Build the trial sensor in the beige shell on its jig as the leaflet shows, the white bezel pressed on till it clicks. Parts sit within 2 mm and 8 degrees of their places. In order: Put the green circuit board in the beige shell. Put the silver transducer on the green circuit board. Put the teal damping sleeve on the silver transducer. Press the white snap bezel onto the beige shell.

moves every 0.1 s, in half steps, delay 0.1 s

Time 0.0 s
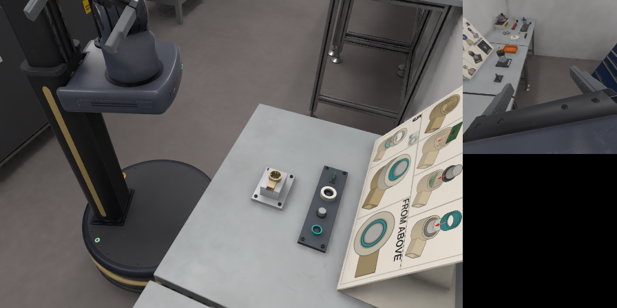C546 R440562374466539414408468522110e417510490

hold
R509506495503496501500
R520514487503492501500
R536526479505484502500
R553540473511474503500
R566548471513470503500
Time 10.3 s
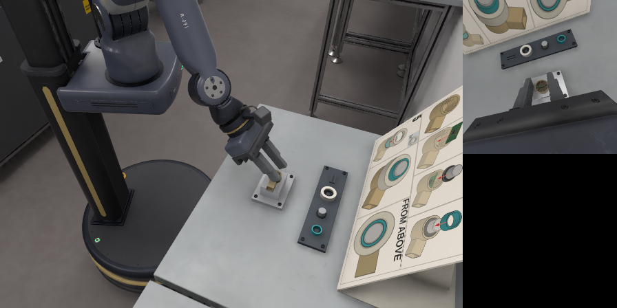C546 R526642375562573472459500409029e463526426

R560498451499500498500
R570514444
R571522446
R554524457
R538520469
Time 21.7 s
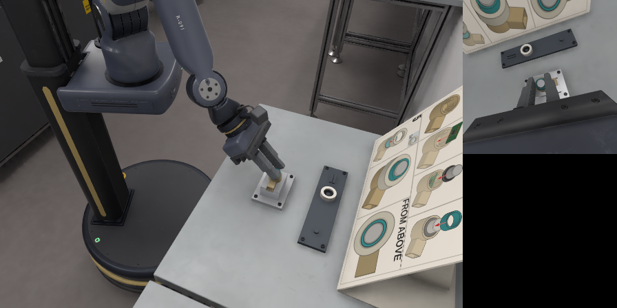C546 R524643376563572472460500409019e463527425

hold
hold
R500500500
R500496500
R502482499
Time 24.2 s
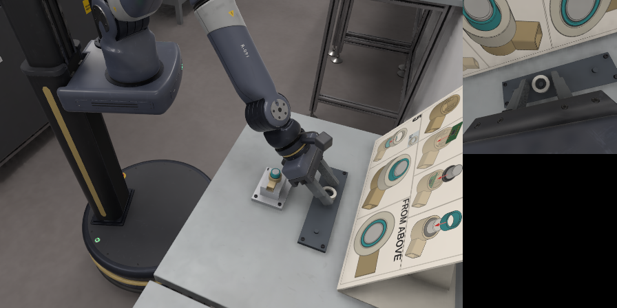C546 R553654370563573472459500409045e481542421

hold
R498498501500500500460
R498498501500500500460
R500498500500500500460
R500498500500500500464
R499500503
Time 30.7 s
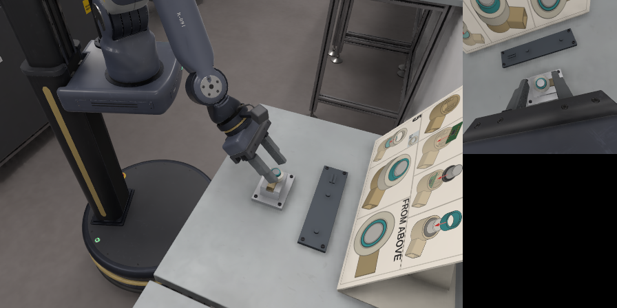C546 R523640376563573472460500408055e460523429

R464442518497500495500
R465454515498500496500
R476470510498500496500
R488482506
R495492503
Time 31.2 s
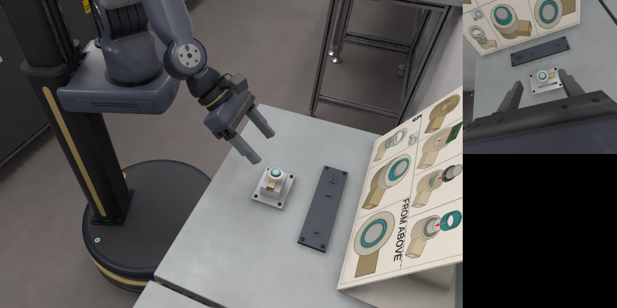C546 R515628380566569471460500409070e451517437

hold
hold
hold
hold
hold
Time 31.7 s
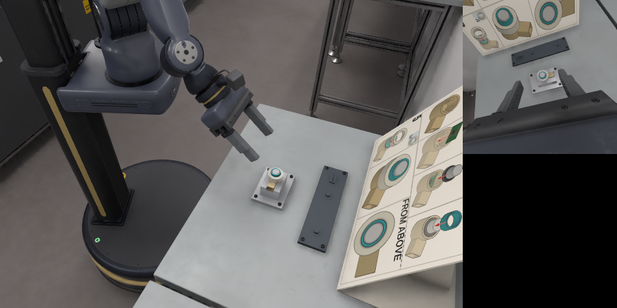C546 R515627380566569471460500409070e451516437

hold
hold
hold
hold
hold
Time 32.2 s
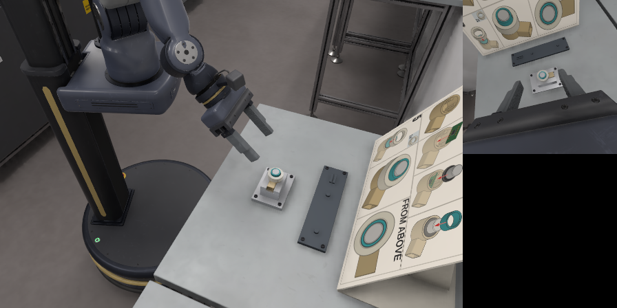C546 R515627380566569471460500409070e451516437

done
